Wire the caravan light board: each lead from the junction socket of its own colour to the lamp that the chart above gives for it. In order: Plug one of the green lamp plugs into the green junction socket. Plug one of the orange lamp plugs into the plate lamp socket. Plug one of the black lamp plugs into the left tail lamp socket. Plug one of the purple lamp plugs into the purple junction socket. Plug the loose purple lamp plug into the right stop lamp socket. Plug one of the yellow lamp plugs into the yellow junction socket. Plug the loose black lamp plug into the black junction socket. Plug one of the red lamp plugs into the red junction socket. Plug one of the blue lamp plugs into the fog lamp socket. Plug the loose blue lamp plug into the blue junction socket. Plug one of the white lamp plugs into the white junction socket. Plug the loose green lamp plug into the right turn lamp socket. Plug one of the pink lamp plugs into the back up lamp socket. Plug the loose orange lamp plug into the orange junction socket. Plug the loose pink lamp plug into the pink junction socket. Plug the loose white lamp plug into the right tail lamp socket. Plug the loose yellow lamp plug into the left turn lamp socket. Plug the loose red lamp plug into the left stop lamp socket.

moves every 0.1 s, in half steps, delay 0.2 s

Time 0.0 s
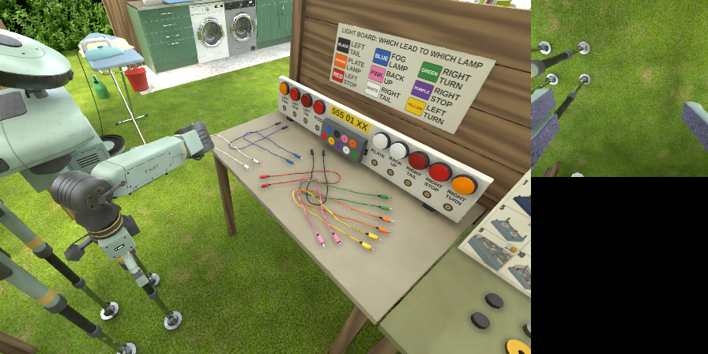C543 R419648321500600500565500424120e446615403

hold
R500494500
R500482500e500482500
R500464500e500464500
R500450500e500452500
R500446500e498450499
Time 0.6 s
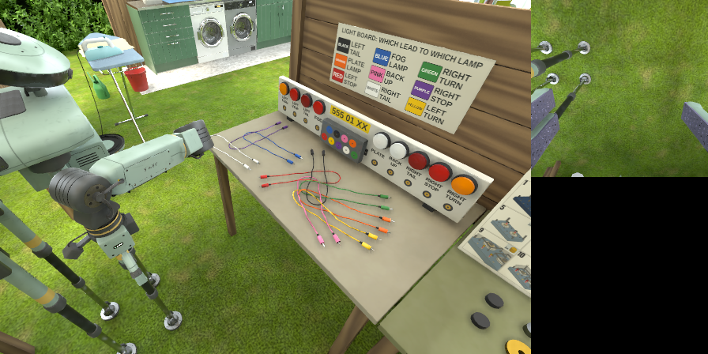C543 R419646321500600500565500424120e446614403

R500452500e498454501
R500458500e500458500
R500468500e502464501
Re502476501
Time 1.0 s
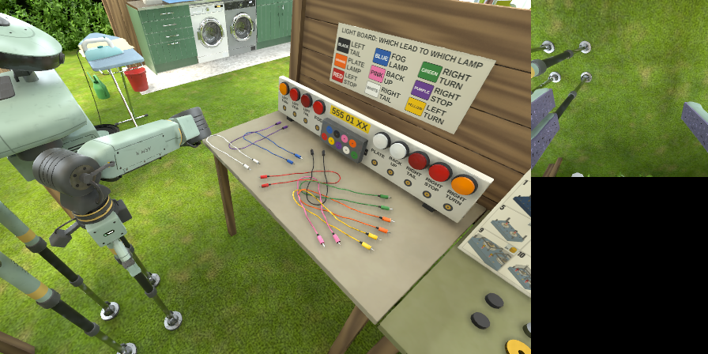C543 R419635321500600500566500424120e445604403

hold
hold
hold
hold
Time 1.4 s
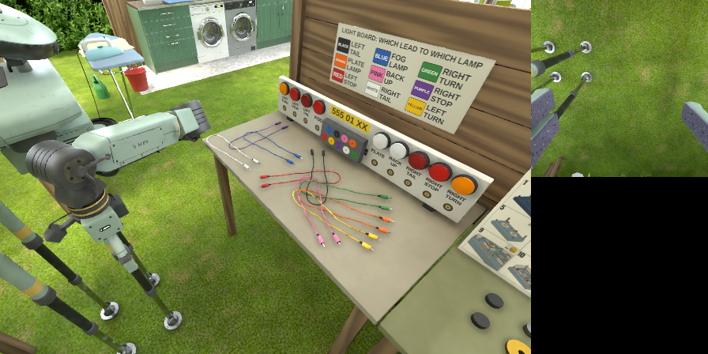C543 R419632321500600500565500424120e446599403

R493500496498494507460
R485502491491488515460
R475502482484476527460
R464500474481464538460
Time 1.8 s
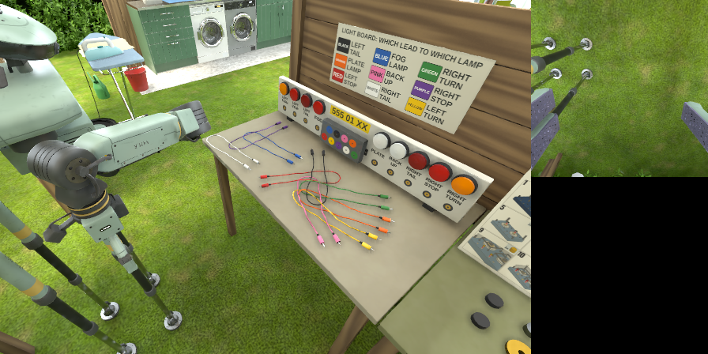C543 R418632321497600499568501426118e446599403

R457488464476452552460
R460476457474446558460
R467460453475440564460
R481448451478438566460
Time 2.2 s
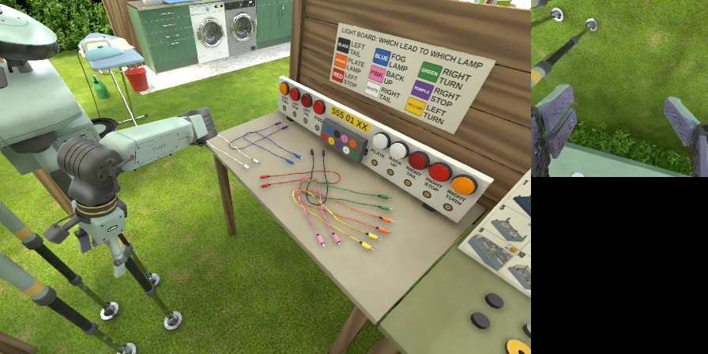C543 R411631315471593479584514447087e449606407

R498438451481436569460
R515432453481436569460
R533428458484438566500
R550426462484438566500
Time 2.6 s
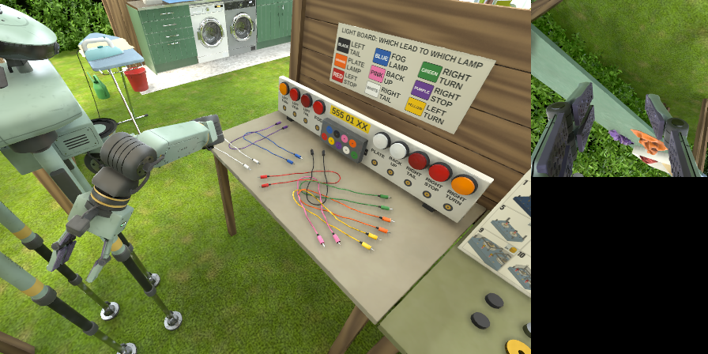C543 R408622306450572452587545477055e453616416

R568426468485438568500
R580432475484442566500
R592436487486444564500e491506560
R602442494487444561500e485490562
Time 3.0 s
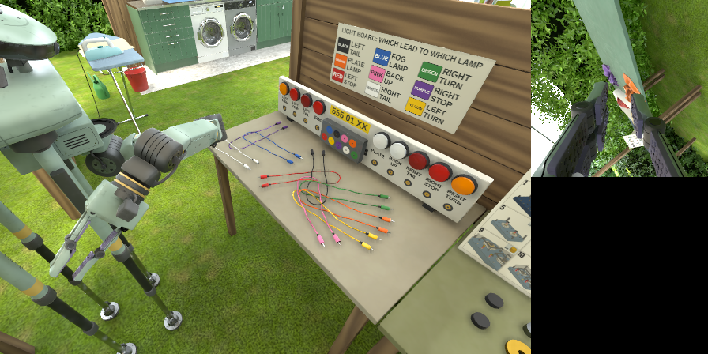C543 R417607298451541423560580505024e453621426

R611450504486446559500e478472566
R617456513485446560500e469454570
R618466525484448556500
R625472536484448556500
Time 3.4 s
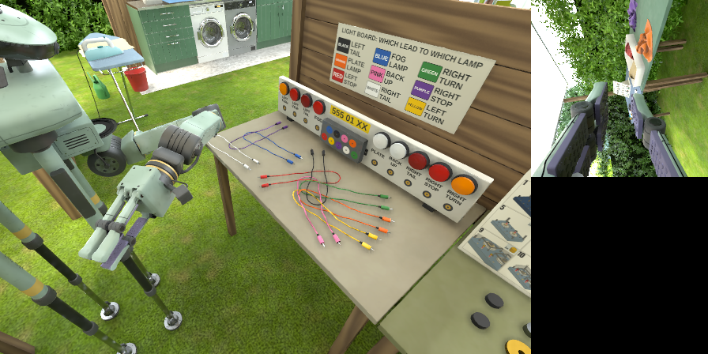C543 R441593297477512403509599510024e450619438

R626480546483450554500
R626490554483450552500
R622500563482452550500
R619504570482452548500
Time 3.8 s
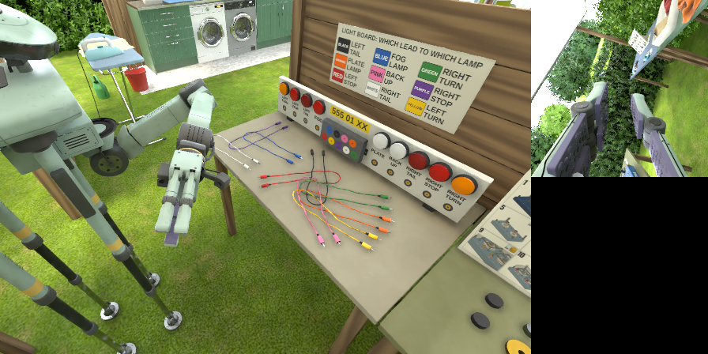C543 R467588304512498401468595494024e440604451

R605510572482456544500e452446515
R593514573483458539500e471476516
R589522578485458537500e480492520
R592528592483456539500e479494522
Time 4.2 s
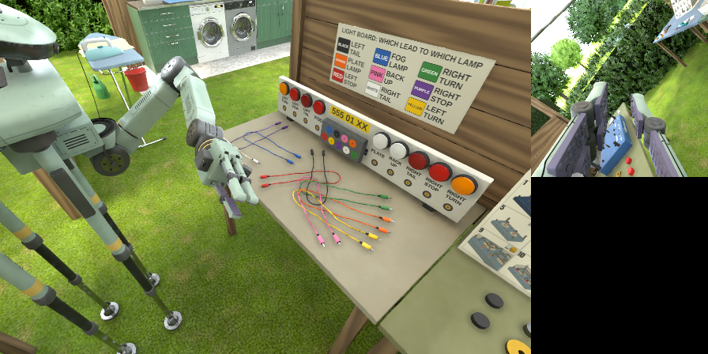C543 R490589319544495410445577468024e428588456

R588534601480454540500e486506524
R582540609480452540500e493524531
R573546615479452539500e506546538
R566550619479452537500e515570544
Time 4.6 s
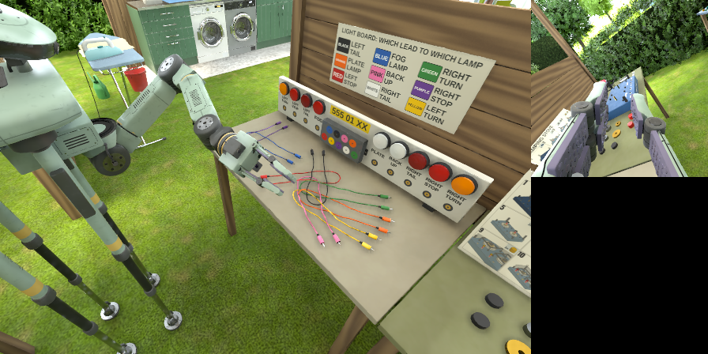C543 R509595339571500429441554440024e424588461

R554552622480452536500e523592542
R545558625480450534500e513580536
R533558626481450532500
R522556626481450530500
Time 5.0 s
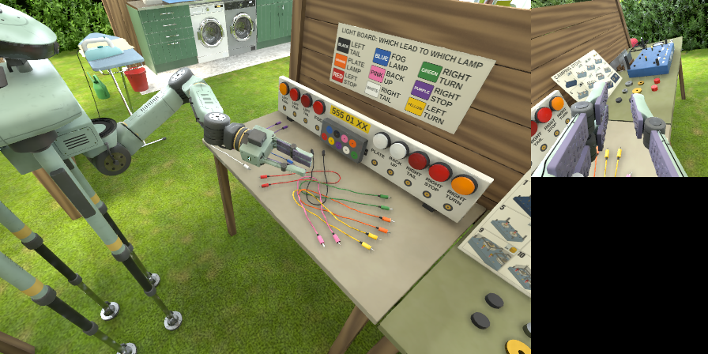C543 R522606364589514457455529416024e427602470

R513558629480450528500e481508523
R504564633482448527500e477504524
R492562630484448527500e475500523
R480560629484446527500e476502521
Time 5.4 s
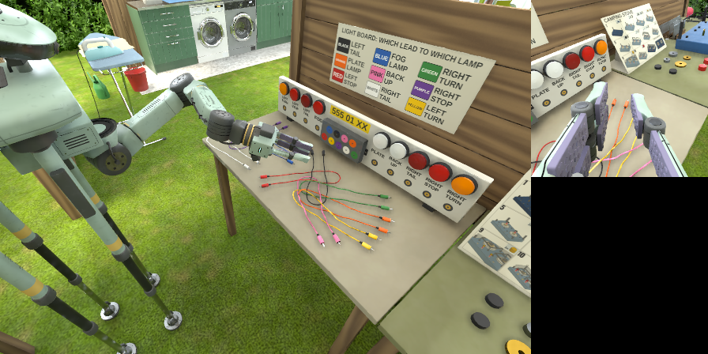C543 R526618392595530488484509402024e424609477

R470560630484444525500e474500521
R458560626486444524500e474500521
R449558623488444524500e476500519
R439554617491446521500e474500519
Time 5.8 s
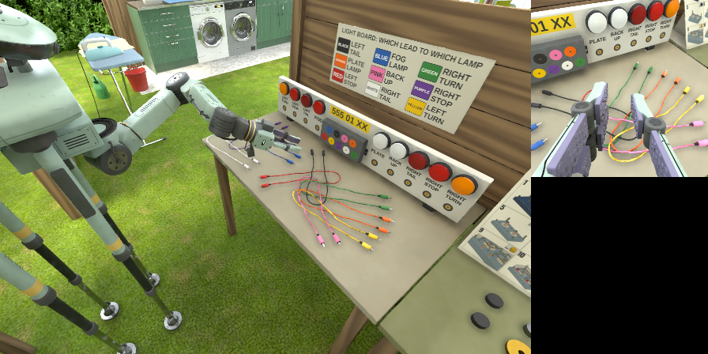C543 R522630415588545514516499401024e419609482

R440546602492450519500e475498517
R444536585494458516500e480498511
R455524559497468513500e486496508
R471514539498478509500
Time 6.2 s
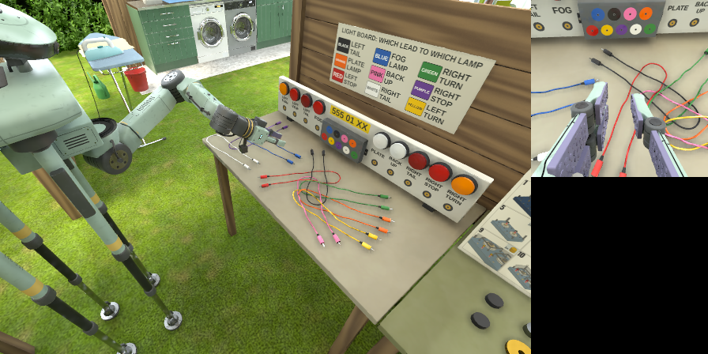C543 R509642441567561542555498416024e413610486

R486506518499488504500
hold
hold
hold
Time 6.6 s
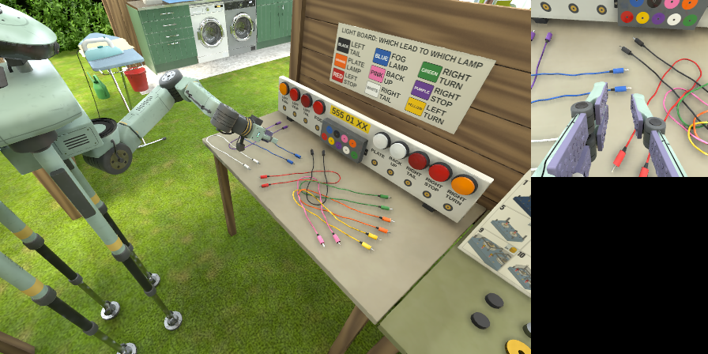C543 R503645448558565550565500424024e410610488

R500500500
hold
B502497500
B504493499
B508488498
B511483497
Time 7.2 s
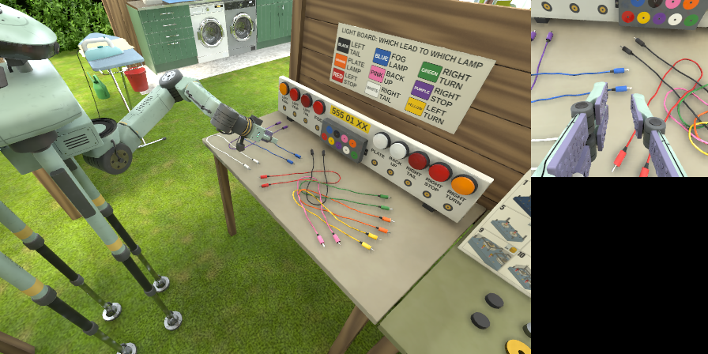C543 R503645448558565550566500424024e411610487

B514477497
B517473496
B520469495
B522466495
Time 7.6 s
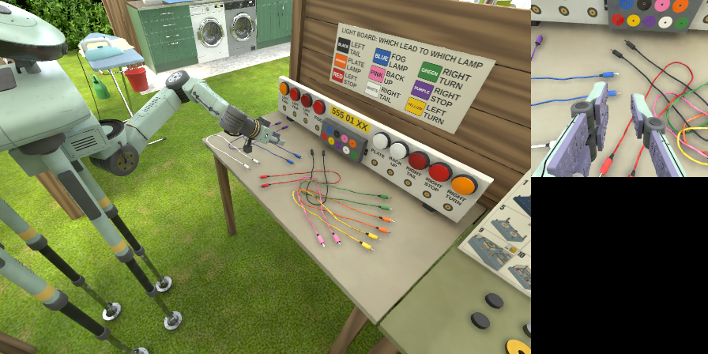C543 R512645445558565549565500424024e419610484

B523462495
B525460494
B527457493
B528456493
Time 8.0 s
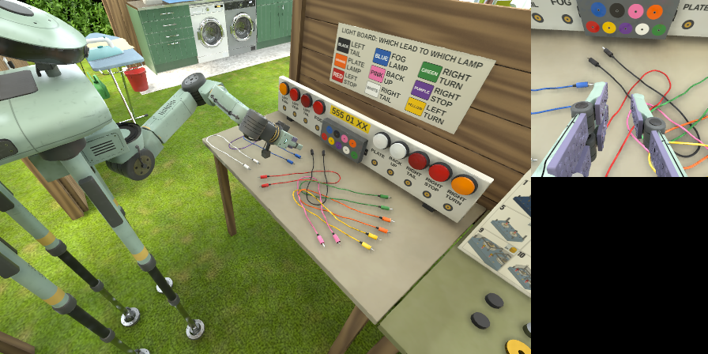C543 R528645437559565549564500423024e436610478

B528456494
B528455494
B528455493
B527456493
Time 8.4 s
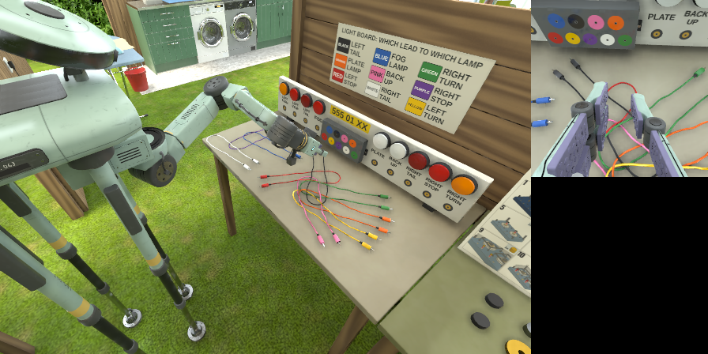C543 R550645427560565548562500422024e459610470

B526458494
B525460494
B523464494
B521467495
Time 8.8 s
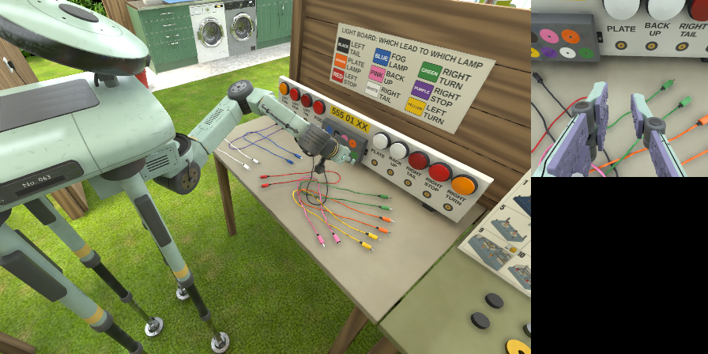C543 R569645417560565547561500421024e481610461

B519470496
B516475496
B513479497
B510484498
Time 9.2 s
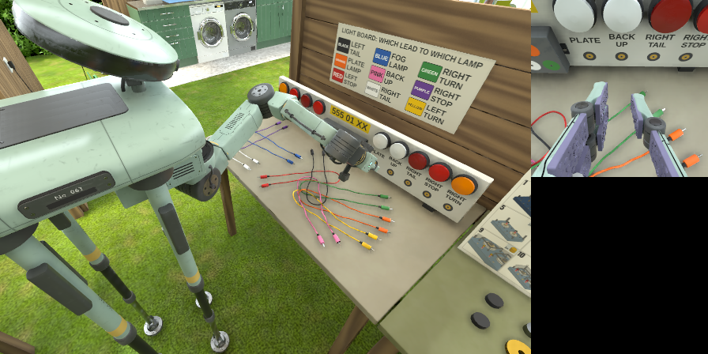C543 R589645408561565546560500420024e499610453

B507488498
B504494499
hold
hold
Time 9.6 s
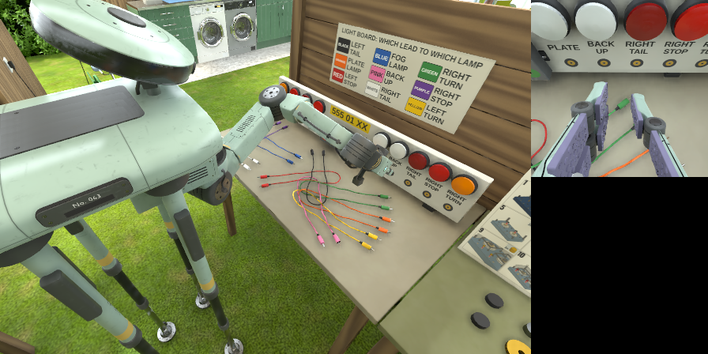C543 R597645403561565545559500419024e508610449

hold
hold
R503512497499506502500
R507526494496514509500
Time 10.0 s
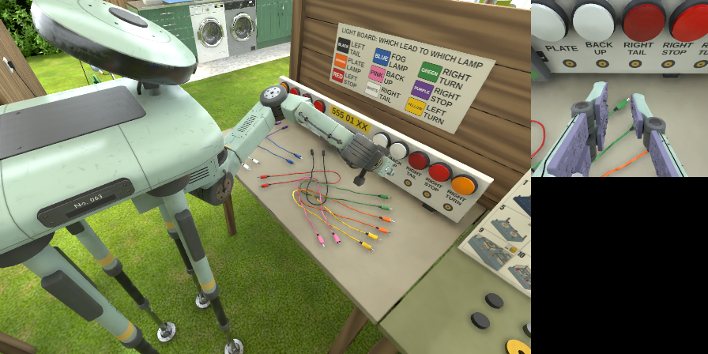C543 R597645403562565545559500419024e508610449

R511540493491530523500
R514548492486548535500
R516550492487560545500e489538520
R519550493492566550500
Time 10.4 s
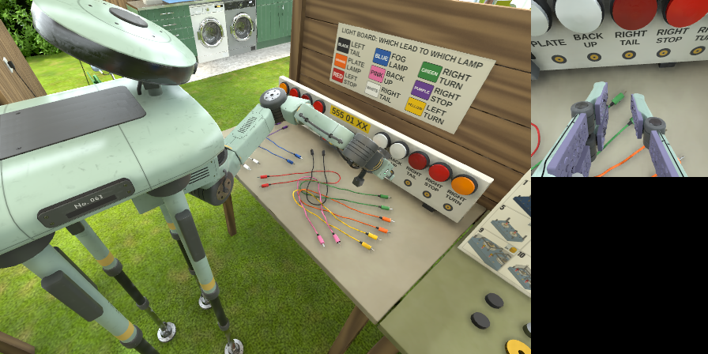C543 R598649402561568540553501415024e507613451

R520550489499568552500
R520552489504566548500
R517552487507556542500
R514548490508542531500
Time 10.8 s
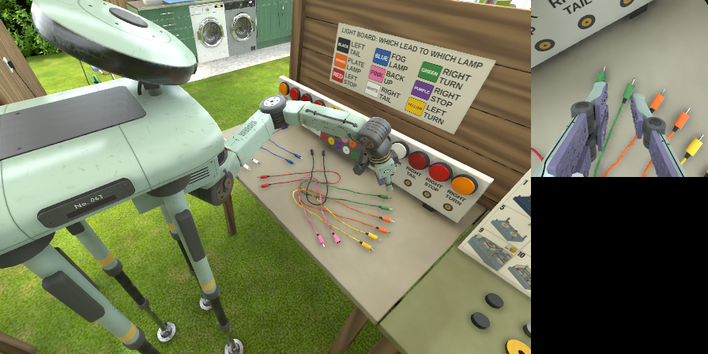C543 R603660400542590508506506400024e509621453

R509540494506524517500
R503528497504510507500e510504491
R500514500
R500504500
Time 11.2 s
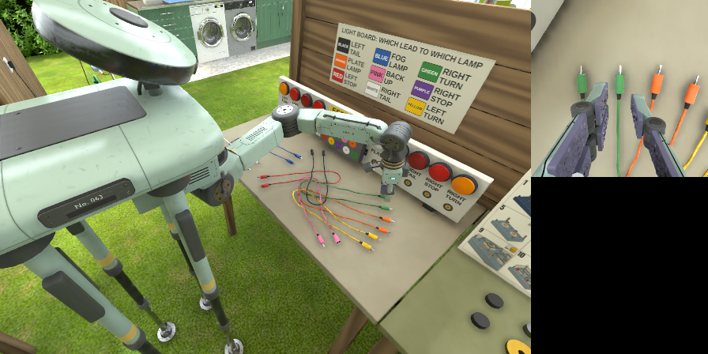C543 R606670398521598502473508404024e518625446

hold
hold
R501518504501502498500
R502536506
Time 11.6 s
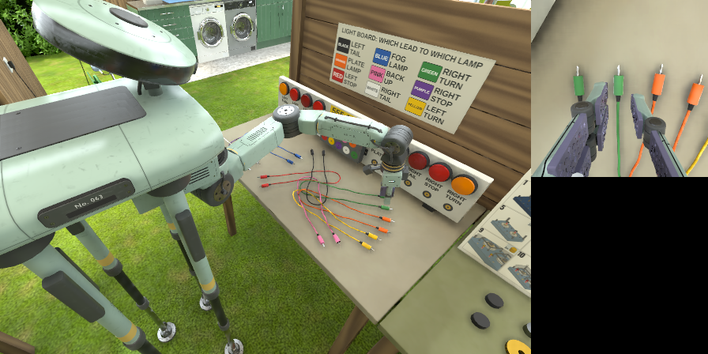C543 R606672398520598503472508404024e518625445

R502548506
R502550506500502500500
R499544504
R501532502e499508502
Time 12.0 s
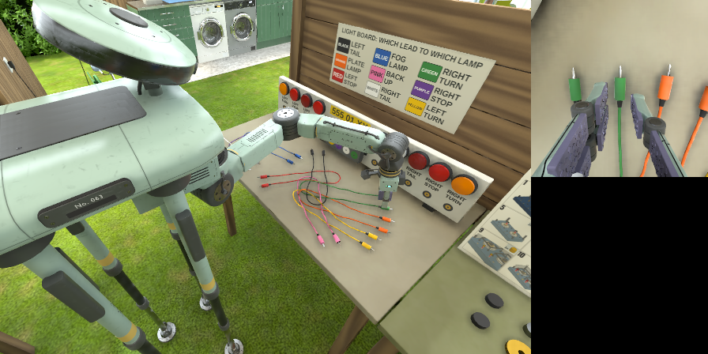C543 R606680399521598503471509405024e518628447

R501518502e497502503
hold
R500502500
hold
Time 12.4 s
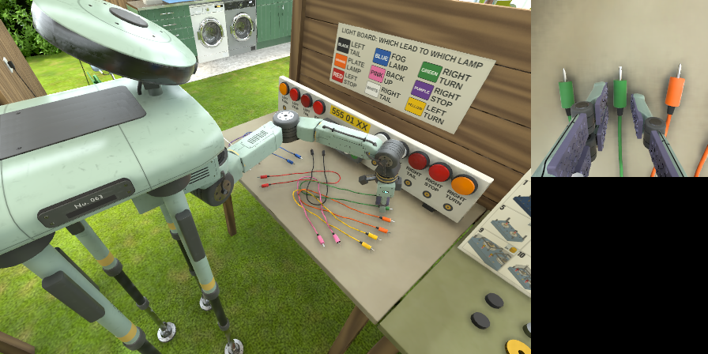C543 R606685400521598503470509405024e518631447

R500502500500500500476
hold
hold
hold
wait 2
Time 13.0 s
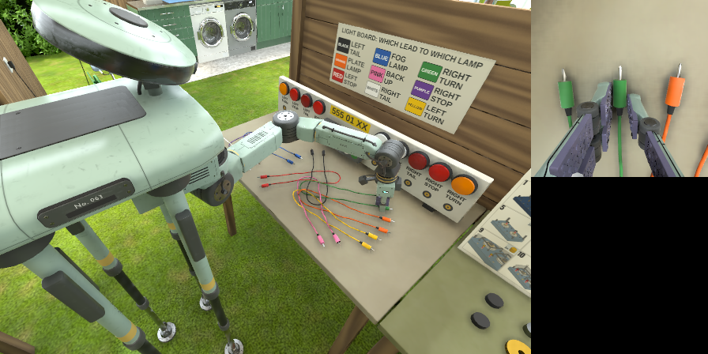C543 R606686400521598503470509405014e517632447

hold
hold
hold
hold
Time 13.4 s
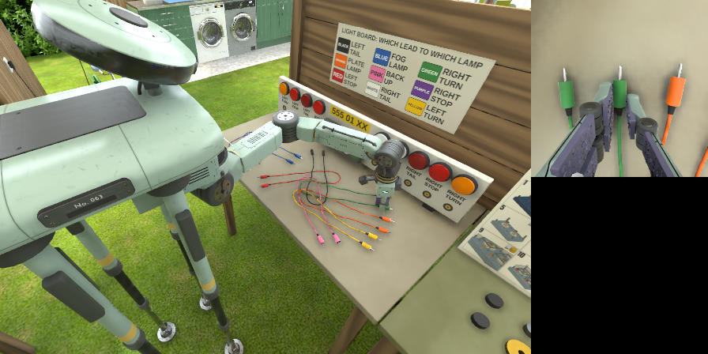C543 R606686400521598503470509405013e518632447

R500488500
R498474501500498500500
R494448508500494500500
R487430520498486501500
R474426542498474501500e472460518
R460434562496462501500e456460528
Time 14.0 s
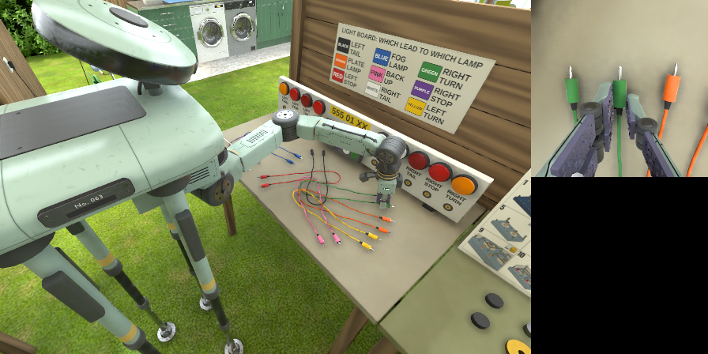C543 R606682400521598503471509405013e517629447

R452454577496452501500e442474538
R444474587494446502500e434486542
R442490587494444500500e434492540
R443496589496444499500e430498539
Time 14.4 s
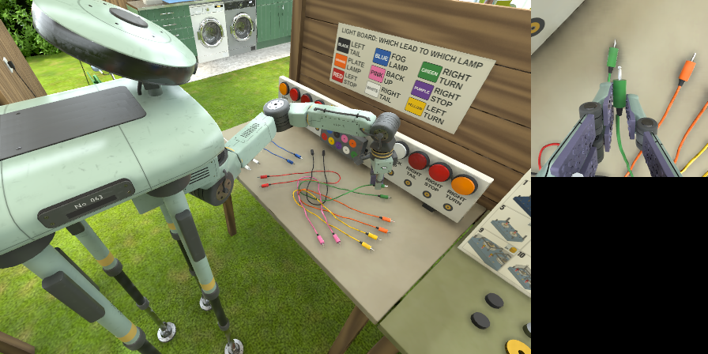C543 R599668410521598506492507401013e508622453

R444500593496446499500e430498535
R449504592496450499500e435502529
R458512592498456499500e442504523
R471518586498466499500e453508518
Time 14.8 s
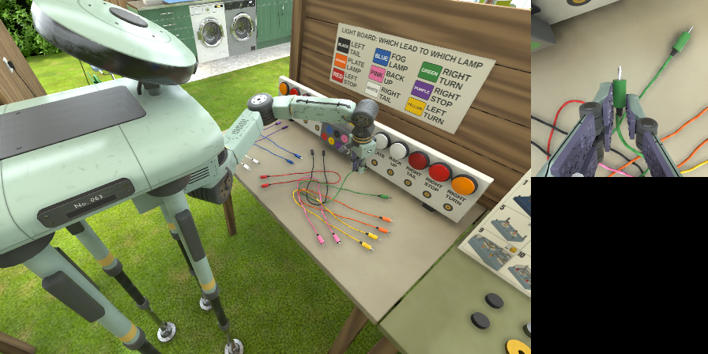C543 R586665431518598510536503407013e494621461

R489524569498480501500e474512511
R506524548500492500500
R514522529
R513514517
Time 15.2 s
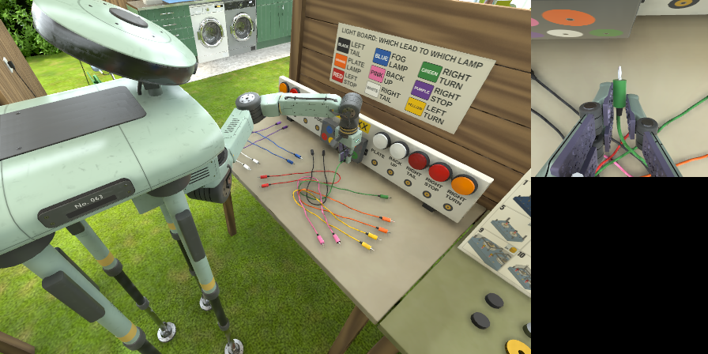C543 R580669448516598512558500419013e484623465

hold
R501502502
hold
hold
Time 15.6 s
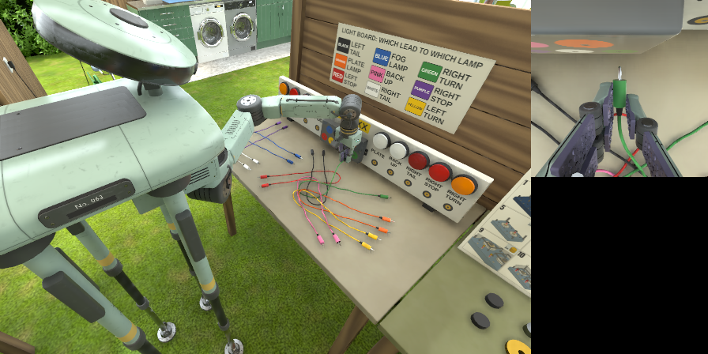C543 R582672452516598512559500419013e485625465

hold
hold
R507500504
R513502509498500501500
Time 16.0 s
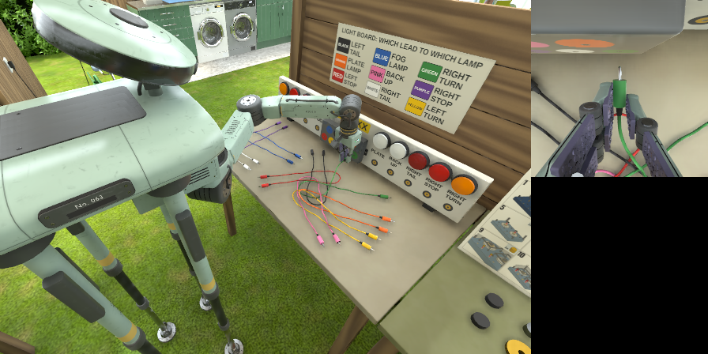C543 R582672453516598513559500419013e485625465

R515502511
R513502509
R513500509
R515500511
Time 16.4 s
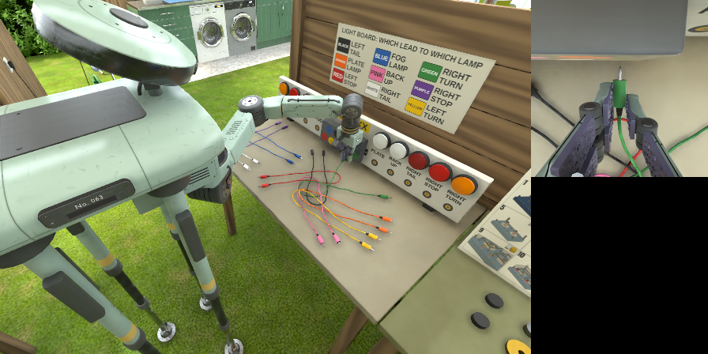C543 R584672454516598512559500419013e486626465

R518500512
R518500514
R518500514
R519500516
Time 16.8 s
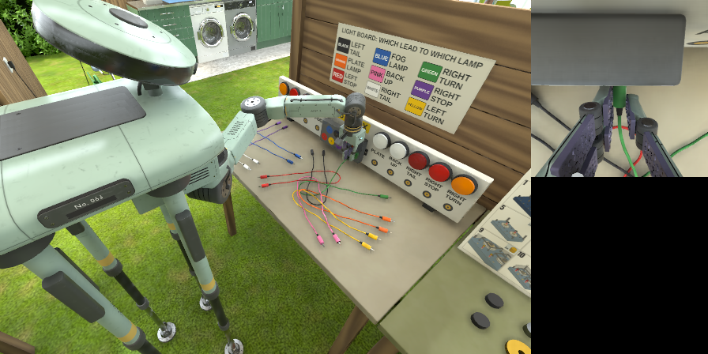C543 R586672456516598511559500419013e489626464

R516500512
hold
hold
R505500505501500498500
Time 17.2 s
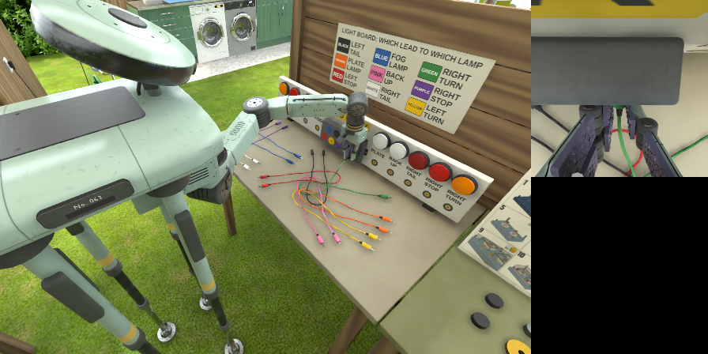C543 R588672457514598510559500419013e491626463

R499500498500500500500
R498500499
R498500499500500500511
hold
hold
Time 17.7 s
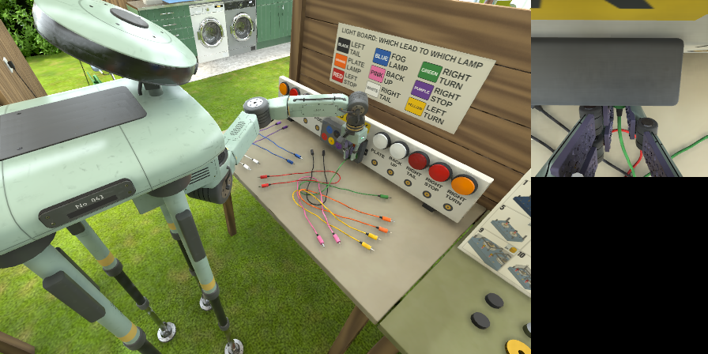C543 R588672457514598510559500419013e491626463

hold
hold
hold
R496486493e494484500
R494472483500502500500
